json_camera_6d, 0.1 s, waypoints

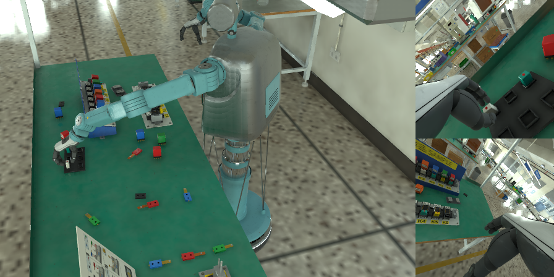R -92 -534 2278, -3 81 59, -89 -29 35, 96, tips 15 -11 123, 21 104 124, 4 105 125. L -605 96 1804, -3 81 59, 97 -13 22, 25, tips 15 -27 124, 21 -66 125, 4 -68 125. Base. Camera 1993, 3 -81 -59
{"right": {"position": [-0.092, -0.534, 2.278], "rotation": [-0.454, 0.516, -0.726, -0.891, -0.289, 0.351], "gripper": 0.096, "thumb": [0.015, -0.011, 0.123], "index": [0.021, 0.104, 0.124], "middle": [0.004, 0.105, 0.125]}, "left": {"position": [-0.605, 0.096, 1.804], "rotation": [-0.254, -0.580, 0.774, 0.967, -0.126, 0.222], "gripper": 0.025, "thumb": [0.015, -0.027, 0.124], "index": [0.021, -0.066, 0.125], "middle": [0.004, -0.068, 0.125]}, "base": [0.000, 0.000, 0.000]}

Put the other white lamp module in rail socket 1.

{"right": {"position": [-0.092, -0.533, 2.278], "rotation": [-0.448, 0.517, -0.729, -0.894, -0.279, 0.351], "gripper": 0.096, "thumb": [0.015, -0.012, 0.123], "index": [0.021, 0.104, 0.124], "middle": [0.004, 0.106, 0.125]}, "left": {"position": [-0.605, 0.097, 1.805], "rotation": [-0.254, -0.579, 0.775, 0.967, -0.127, 0.222], "gripper": 0.008, "thumb": [0.015, -0.036, 0.124], "index": [0.021, -0.058, 0.126], "middle": [0.004, -0.059, 0.125]}, "base": [0.000, 0.000, 0.000]}
